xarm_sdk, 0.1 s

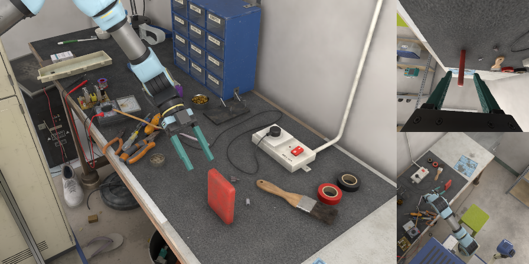R 693 -433 864, 0 -81 -59, 100 1 0, 53. Camera 310 -1012 1508, 43 66 -62, 83 -56 -1
arm.set_servo_cartesian([693.2, -433.0, 864.5, -179.8, 54.0, 90.5])
arm.set_gripper_position(563)

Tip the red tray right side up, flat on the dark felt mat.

arm.set_servo_cartesian([692.5, -441.9, 858.7, -179.7, 54.0, 90.5])
arm.set_gripper_position(506)
